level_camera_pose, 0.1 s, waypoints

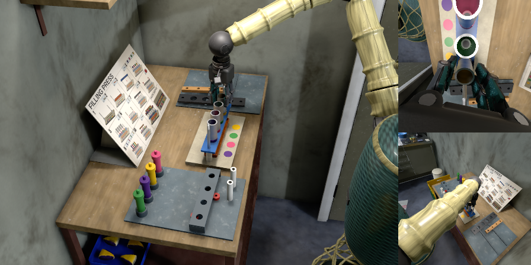R 53 986 1316, 1 100 -1, -87 1 49, 43. Camera 1140, -2 66 75, 100 3 0
R513746579501600499413501549043

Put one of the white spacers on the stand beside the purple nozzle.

R513739579501600500413501549043
